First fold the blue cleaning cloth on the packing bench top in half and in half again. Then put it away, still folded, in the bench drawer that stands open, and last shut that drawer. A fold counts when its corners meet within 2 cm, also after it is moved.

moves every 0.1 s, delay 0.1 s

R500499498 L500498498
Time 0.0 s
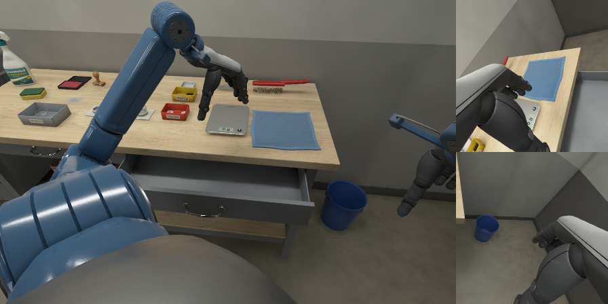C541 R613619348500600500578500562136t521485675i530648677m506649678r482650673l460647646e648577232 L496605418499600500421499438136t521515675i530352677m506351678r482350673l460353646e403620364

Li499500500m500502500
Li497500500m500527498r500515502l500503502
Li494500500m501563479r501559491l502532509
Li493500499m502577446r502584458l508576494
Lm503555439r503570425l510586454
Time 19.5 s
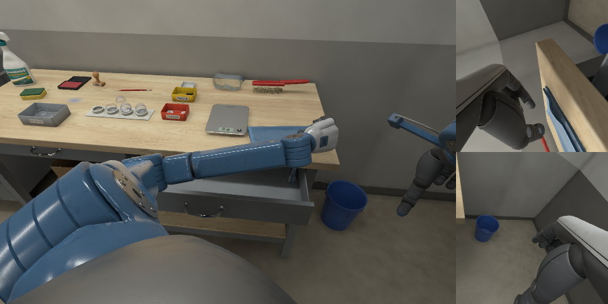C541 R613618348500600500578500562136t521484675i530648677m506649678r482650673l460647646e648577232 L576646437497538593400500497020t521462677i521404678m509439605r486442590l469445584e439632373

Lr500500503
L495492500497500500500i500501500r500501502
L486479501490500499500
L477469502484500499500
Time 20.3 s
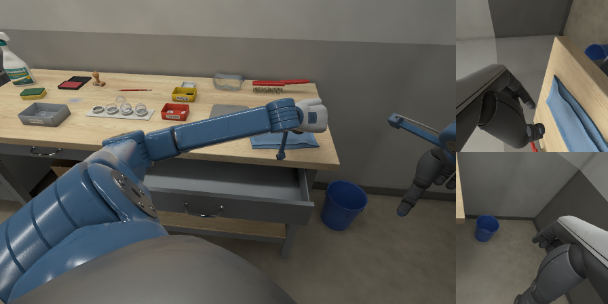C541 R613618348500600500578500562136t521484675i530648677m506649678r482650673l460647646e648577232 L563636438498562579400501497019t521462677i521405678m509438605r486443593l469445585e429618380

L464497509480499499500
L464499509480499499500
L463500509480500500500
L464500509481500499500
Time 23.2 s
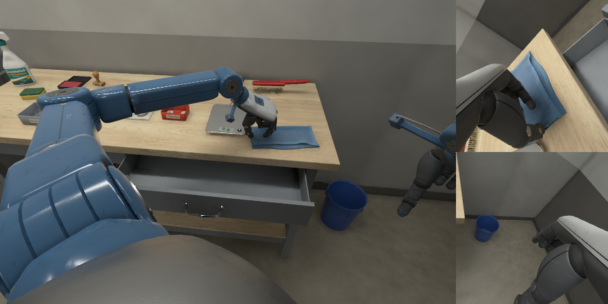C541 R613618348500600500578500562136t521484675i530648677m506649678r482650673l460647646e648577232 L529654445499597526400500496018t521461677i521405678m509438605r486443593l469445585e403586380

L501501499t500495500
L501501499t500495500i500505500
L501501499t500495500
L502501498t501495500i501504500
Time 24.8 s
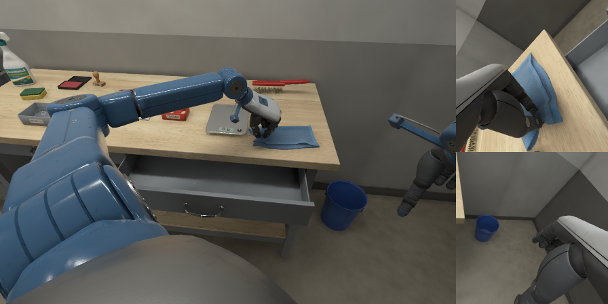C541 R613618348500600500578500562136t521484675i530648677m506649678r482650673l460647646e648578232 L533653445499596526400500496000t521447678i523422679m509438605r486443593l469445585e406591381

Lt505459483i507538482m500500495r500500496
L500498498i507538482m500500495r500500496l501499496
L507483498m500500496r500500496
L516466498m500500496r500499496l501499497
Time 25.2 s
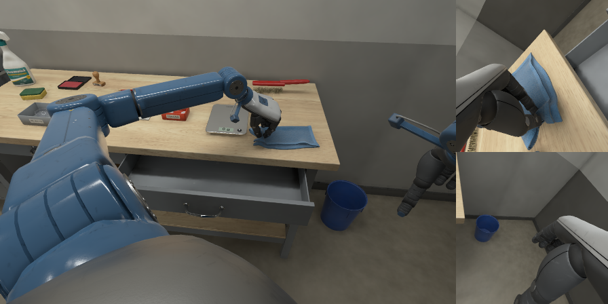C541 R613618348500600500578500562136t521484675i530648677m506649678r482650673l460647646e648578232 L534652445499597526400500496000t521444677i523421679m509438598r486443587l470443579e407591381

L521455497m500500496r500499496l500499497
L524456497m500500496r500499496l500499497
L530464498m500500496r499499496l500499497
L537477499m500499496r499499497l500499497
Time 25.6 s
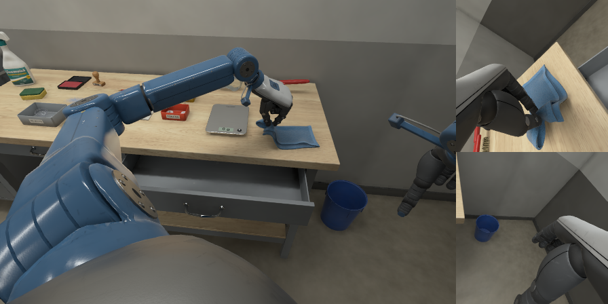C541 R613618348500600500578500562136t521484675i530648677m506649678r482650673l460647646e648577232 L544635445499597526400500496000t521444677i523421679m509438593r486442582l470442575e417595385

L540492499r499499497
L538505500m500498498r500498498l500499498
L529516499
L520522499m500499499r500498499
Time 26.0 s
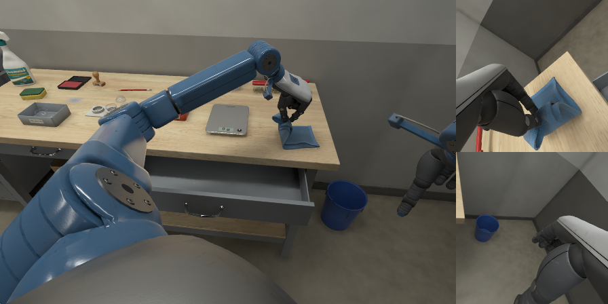C541 R613619348500600500578500562136t521484675i530648677m506649678r482650673l460647646e647577232 L558636445498597525400499496000t521444677i523421679m509436590r486440580l469441572e433604388

L514524499
L514522499
L519517499
L522512499
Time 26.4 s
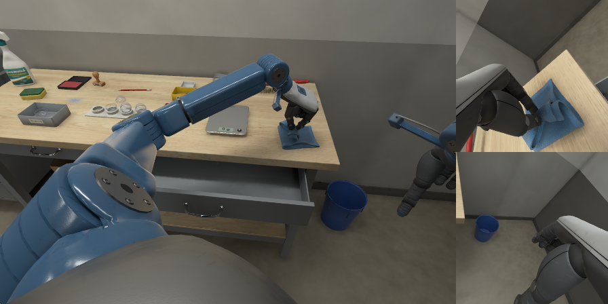C541 R613618347500600500578500562136t521484675i530648677m506649678r482650673l460647646e648577232 L564645445499597526400499496000t521444677i523421679m509436589r486439579l469440572e437608387

L515505498
L505500499
hold
hold
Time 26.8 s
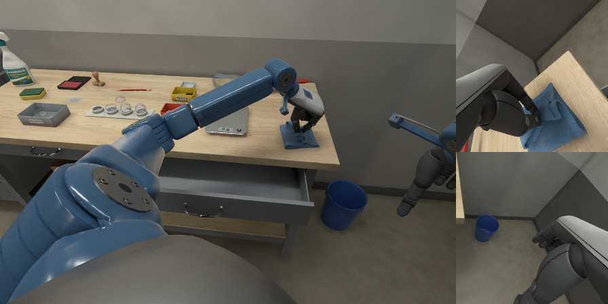C541 R613619348500600500578500562136t521484675i530648677m506649678r482650673l460647646e647577232 L569647445499597526400500496000t521444677i523421679m509436589r486439579l469440572e443611387

hold
L500499498500500499500
L499499498500500496500t504468487i506532486m500501501r500500501l501501501
L498499499500500494500t502491495i501507496m500503505r500500505l501502505
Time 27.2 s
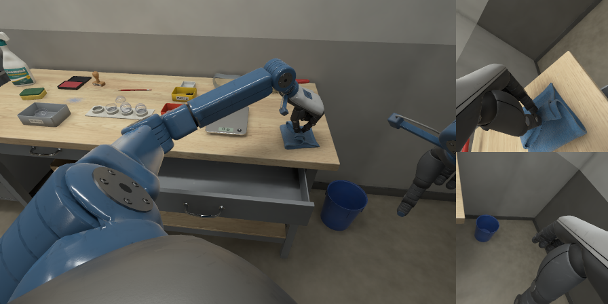C541 R613618348500600500578500562136t521484675i530648677m506649678r482650673l460647646e648577232 L569647445500597526400501496000t521444677i523421679m509436589r486439579l469440572e443611387

L497499499500500492500t501515499i499487499m500501509r500503511l501503510
L497499499500500491500t500522500i498479500m500501509r500502507l501502507
L497499499501500491500t501524500i499479499r500501504l500501503
L500498499501500492500t500513500i499489499m499500503r500500503l500500502
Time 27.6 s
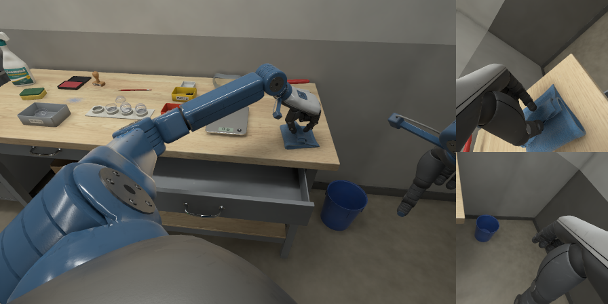C541 R613618348500600500578500562136t521484675i530648677m506649678r482650673l460647646e648577232 L569648446511596526401512496017t521460677i521406679m509438599r486442589l470444581e437612385

L510498499500500495500t500503500i500498500m499500503
L521498499t500498500i500502500m500500503r500500503l501500502
L529497499t500495500i500499500m500500505r500501503l501501503
L532494499t500499500i500502500m500500503r500501502l501500502
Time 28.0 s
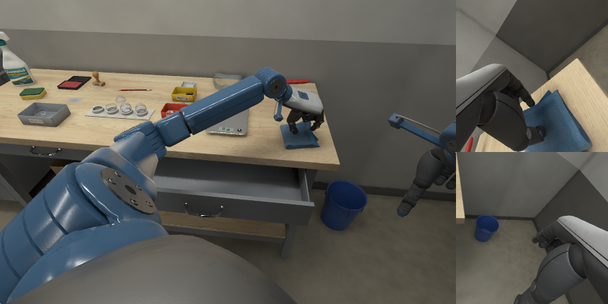C541 R613618348500600500578500562136t521484675i530648677m506649678r482650673l460647646e648578232 L575647446516595526402518496026t521467677i522400678m509438602r486442592l470444583e438615384

L528483499m500500502l500500501
L521473498t500501500
L511477498
L503489498
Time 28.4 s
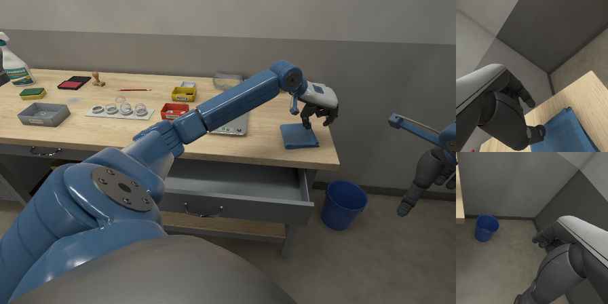C541 R613619347500600500578500562136t521484675i530648677m506649678r482650673l460647646e647577232 L585641446516595526402517496025t521466677i522401678m509439605r486443593l469444584e449615386

hold
R500499499
hold
hold
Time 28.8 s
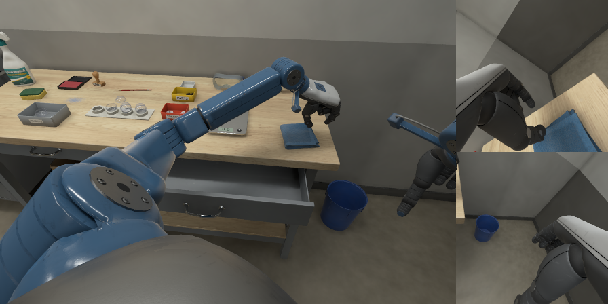C541 R613618348500600500578500562136t521484675i530648677m506649678r482650673l460647646e648577232 L585640446516595526402518496025t521466677i522401678m509439605r486443593l469444584e451615386

L500499498
L501499499
hold
hold
L500498498
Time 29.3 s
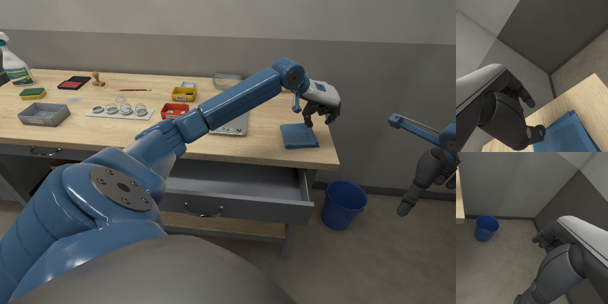C541 R613618348500600500578500562136t521484675i530648677m506649678r482650673l460647646e647577232 L586640446516595526402518496025t521466677i522401678m509439605r486443593l469444584e451615386

hold
L490494498t500502500i500498500
L472488498
L456486499500500501500
L450491499
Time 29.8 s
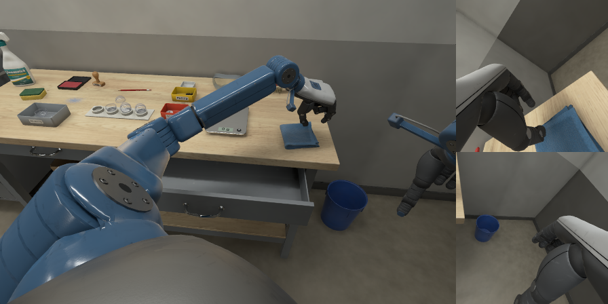C541 R613619348500600500578500562136t521485675i530648677m506649678r482650673l460647646e647577232 L579638446516595527402518496027t521467677i522399678m509438605r486443593l469444584e446613386

L450497499499500502500
L450500499499500503500
L461499499
L479498499
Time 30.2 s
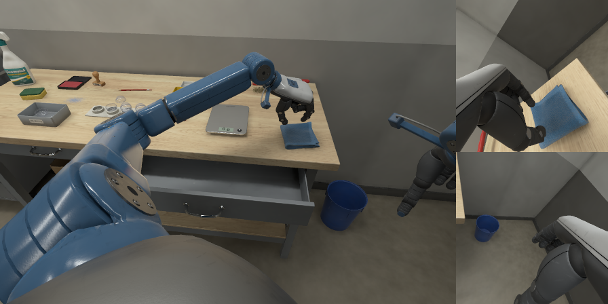C541 R613618348500600500578500562136t521485675i530648677m506649678r482650673l460647646e648578232 L559637446514595527401515497028t521468677i522399678m509438605r486443593l469444584e427606385

hold
hold
L500499499500500501500
L499503498500501501500
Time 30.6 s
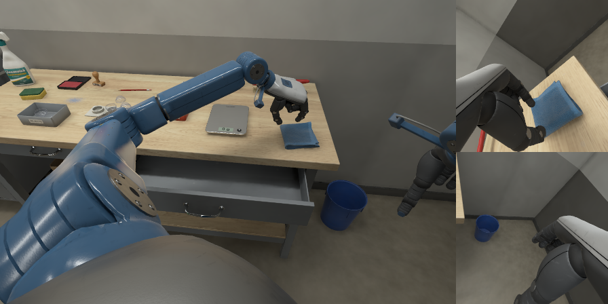C541 R613619348500600500578500562136t521484675i530648677m506649678r482650673l460647646e648578232 L556637446513596526401515496028t521468677i522399678m509438605r486443593l469444584e422604384

R499498498 L499511498
L500519498500502500500
L500521498501503500500
L500521498
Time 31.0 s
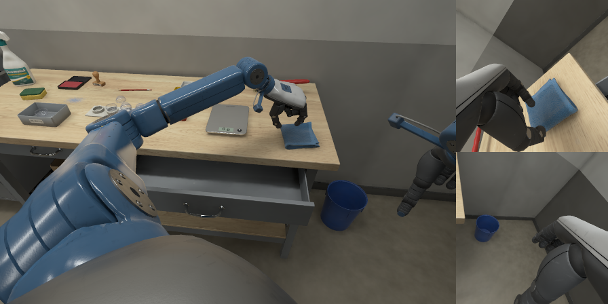C541 R613618348500600500578500562136t521484675i530648677m506649678r482650673l460647646e648578232 L556642446513596526401514499028t521468677i522399678m509438605r486443593l469444584e423605384

L500520497500502501500
L500520497500502501500
L500520498500503500500
L499516498
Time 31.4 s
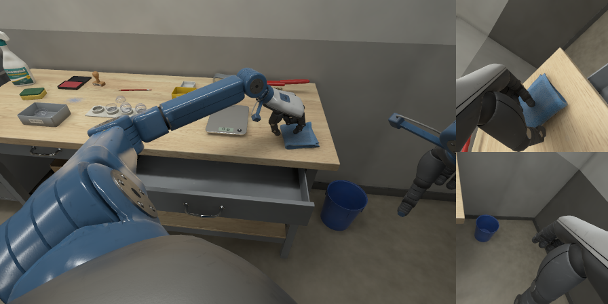C541 R613618348500600500578500562136t521484675i530648677m506649678r482650673l460647646e648578232 L556651445513596526401513502028t521468677i522399678m509438605r486443593l469444584e423608382

L499507498
Lt501499501i500502500
Lt501496501i500506500
L500504499
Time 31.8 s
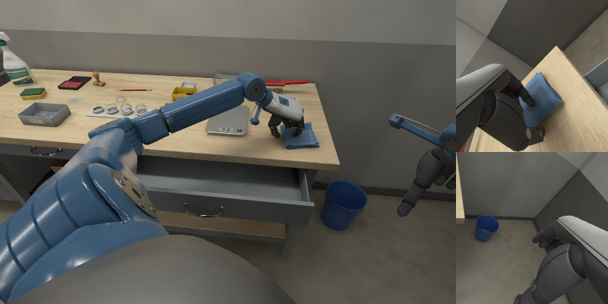C541 R613618348500600500578500562136t521484675i530648677m506649678r482650673l460647646e648578232 L557653445514596525401514503026t520466677i522399678m509438605r486443593l469444584e423610382

Lt501494500i500506500
Lt501493499i500507499
Li500507499
R500499499 Lt502494500i500507500
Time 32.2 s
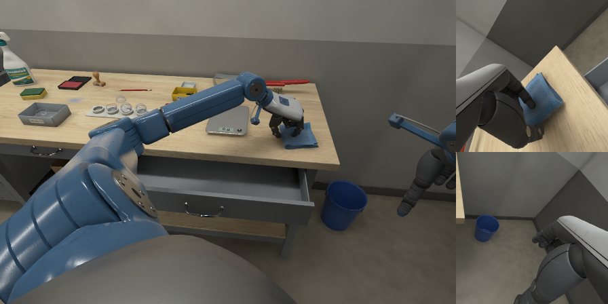C541 R613618348500600500578500562136t521484675i530648677m506649678r482650673l460647646e648578232 L557653446514596525401513503018t520461677i521405678m509438605r486443593l469444584e424610382

hold
Lt502496500i501506500
Lt502495500i501509499
Lt501495500i500504499
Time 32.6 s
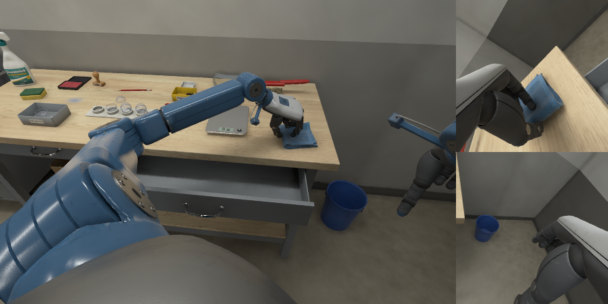C541 R613618348500600500578500562136t521484675i530648677m506649678r482650673l460647646e648578232 L557653446514596525401514504013t520458677i522408679m509438605r486443593l469444584e423610382

Lt501495500
Lt501495500
Lt501494500
Lt501494500
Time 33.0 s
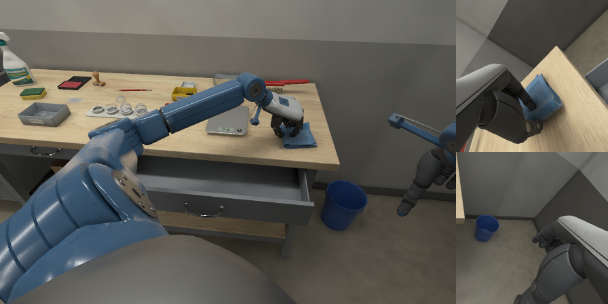C541 R613618348500600500578500562136t521484675i530648677m506649678r482650673l460647646e648578232 L557654445515596525401514504007t520453677i521409679m509438605r486443593l469444584e423610382

L499503499500500501500t501494500
Lt501494499
Lt501493499
hold
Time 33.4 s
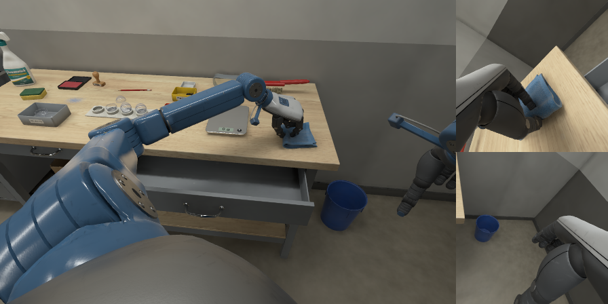C541 R613618348500600500578500562136t521484675i530648677m506649678r482650673l460647646e648578232 L557654446514596525401514504002t521447677i521409679m509438605r486443593l469444584e423610382

hold
Lt500495500
hold
Lt500494499
Lt500493499
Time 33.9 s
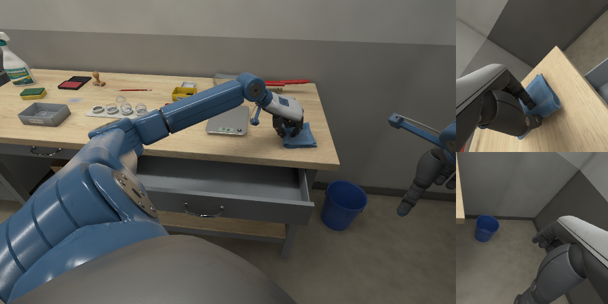C541 R613618348500600500578500562136t521484675i530648677m506649678r482650673l460647646e648578232 L557654445515596525401514504000t521444678i521409679m509438605r486443593l469444584e423610382

L499502499t501492497i501508498
Lt502480492i503521494m500500496r500500497l501500497
Lt504468486i506534488m500501495r500500496l501499496
Lt504466485i507536486r500500496
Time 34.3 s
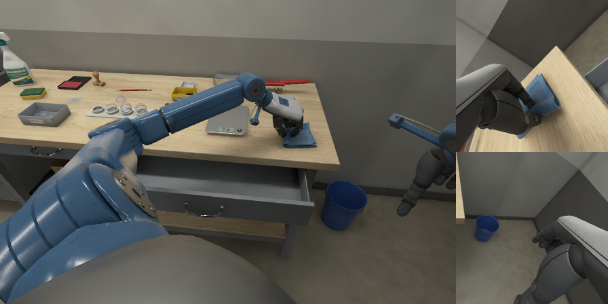C541 R613618348500600500578500562136t521484675i530648677m506649678r482650673l460647646e648578232 L557654445515596525401514504000t521439676i521410678m509438605r486443593l470444584e423610382

Lm500500495r500500496l501499496
Lm500500495r500500496
Li492532486m500500496r500499496l500499497
Lm500500496r499499496l500499497
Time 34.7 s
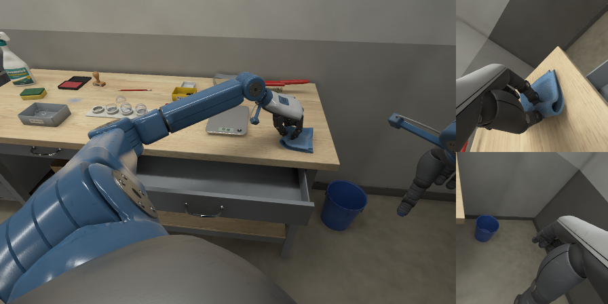C541 R613618348500600500578500562136t521484675i530648677m506649678r482650673l460647646e648578232 L557653446515595526401515503000t525437676i538415678m509438598r486443587l470443578e423610382

Lm500500496r499499496l500499497
Li504533486m500500496r499499496l500499497
Lt513471487m500499496r500499497l500499497
L499502499r500498497
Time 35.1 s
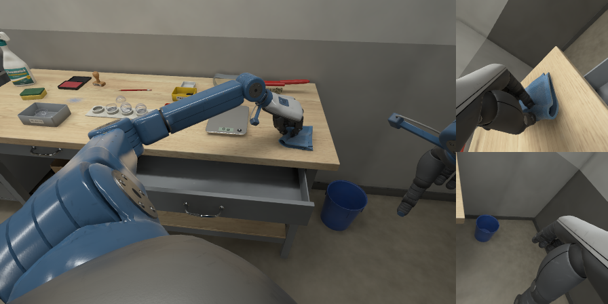C541 R613618348500600500578500562136t521484675i530648677m506649678r482650673l460647646e648578232 L557654445515596525401514504000t512435674i522413678m509438593r486442582l469441575e423610382

Li504534486m500498498
Lm500498498r499498499l500500499
Lm500499499
hold
